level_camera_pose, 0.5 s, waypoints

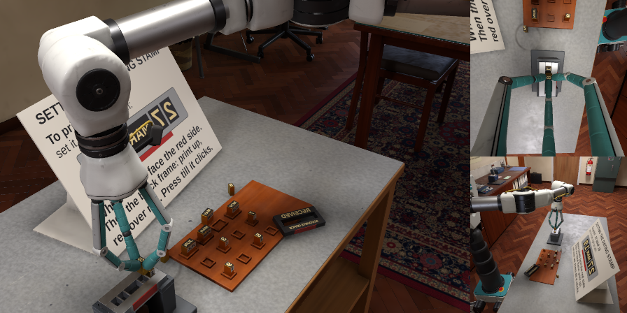R -139 518 518, 8 100 4, 45 0 -89, 6, tips 0 -12 200, 10 7 200, -3 2 198. Base. Camera 650, 0 55 84, 100 0 0
R465630380508600504545500411006t500500500i500500500m500500500 B500500500

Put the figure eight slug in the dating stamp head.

R465630380507600504545501411000t500506498i493493497m505497498
